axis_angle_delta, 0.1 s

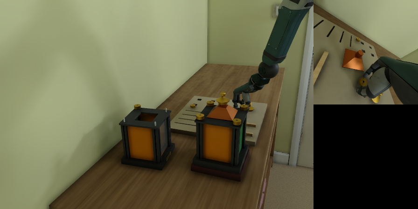R 160 -533 817, 0 0 -100, 15 -99 0, 18, tips 15 24 124, 15 70 126, 6 43 74. Base. Camera 910 433 1353, -32 -87 -38, -93 37 -6

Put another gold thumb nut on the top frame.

position: 0.0 0.0 0.0; gripper: 0.8; thumb: 0.0 0.5 0.0; index: 0.0 -0.5 -0.1; middle: 0.0 0.1 0.0
base: 0.0 0.0 0.0
